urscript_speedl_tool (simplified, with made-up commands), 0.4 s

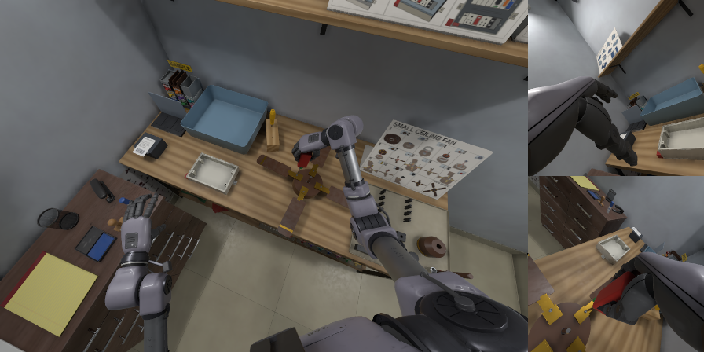R 172 655 373, 2 100 0, -99 2 13, 36, tips 15 22 124, 23 72 125, 5 72 126, -13 70 122, -32 66 110. L -355 587 128, -10 71 70, 10 71 -70, 96, tips 15 12 123, 26 -105 124, 5 -106 125, -16 -106 122, -40 -102 103. Base. Head -18 66. Camera 915, 0 91 41, 100 0 0

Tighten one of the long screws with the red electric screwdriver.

right: speedl(in_tool([0.002, -0.001, 0.006, 0.00, 0.00, 0.00]), a=5)
right: rq_move(199)
right: set_thumb([0.000, 0.000, 0.000])
right: set_index([0.000, 0.000, 0.000])
right: set_middle([0.000, 0.000, 0.000])
right: set_ring([0.000, 0.000, 0.000])
right: set_little([0.000, 0.000, 0.000])
left: speedl(in_tool([0.000, 0.000, 0.000, 0.00, 0.00, 0.00]), a=5)
left: rq_move(0)
left: set_thumb([0.000, 0.000, 0.000])
left: set_index([0.000, 0.000, 0.000])
left: set_middle([0.000, 0.000, 0.000])
left: set_ring([0.000, 0.000, 0.000])
left: set_little([0.000, 0.000, 0.000])
set_base([0.000, 0.000, 0.000])
set_head([0.00, 0.00])
